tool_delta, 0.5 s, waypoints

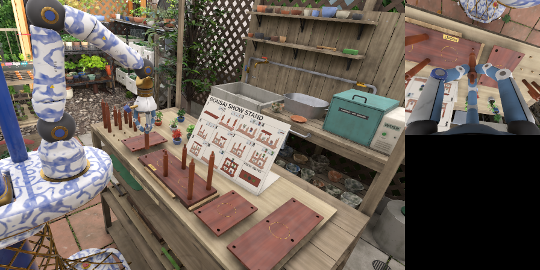R -200 461 911, 1 100 0, -43 1 90, 13, tips 0 -15 146, 12 7 146, -13 8 146. Base. Camera 640, 4 46 89, 100 -8 0

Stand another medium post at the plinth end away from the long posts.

R506497535500501500487t500508496i489493494m510495494 B500500500
